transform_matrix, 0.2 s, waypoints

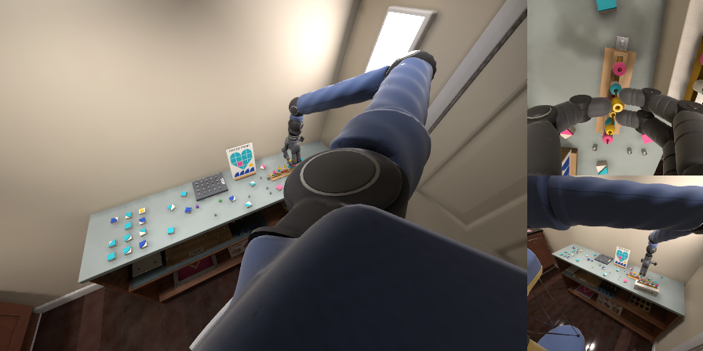R 384 -860 91, 0 4 -100, -89 46 2, 6, tips 0 -16 158, 15 14 160, -15 12 160. Base. Head -58 48. Camera 94 -80 879, 35 -57 -75, -85 -52 0
matrix: -0.465 -0.885 -0.001 0.384 -0.885 0.465 0.038 -0.860 -0.033 0.018 -0.999 0.091; gripper: 0.006; thumb: 0.000 -0.016 0.158; index: 0.015 0.014 0.160; middle: -0.015 0.012 0.160
base: 0.000 0.000 0.000
head: -1.021 0.837

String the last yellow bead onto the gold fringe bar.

matrix: -0.465 -0.885 0.000 0.384 -0.885 0.465 0.038 -0.859 -0.033 0.018 -0.999 0.084; gripper: 0.004; thumb: 0.000 -0.015 0.157; index: 0.015 0.012 0.159; middle: -0.015 0.011 0.159
